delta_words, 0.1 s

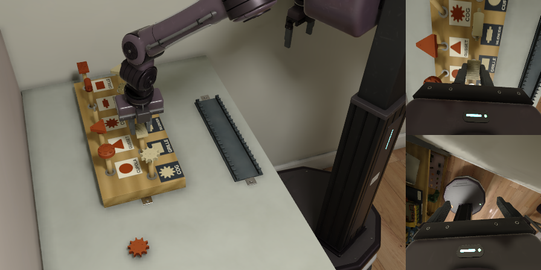R 329 920 1455, 0 100 0, 71 0 70, 110. L -160 870 942, -8 98 18, 95 2 32, 29. Base. Camera 1788, 0 69 72, 100 0 0

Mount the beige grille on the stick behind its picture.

R left 4 near 1 tipaway 0 L left 4 down 4 near 1 close 28 B500500500
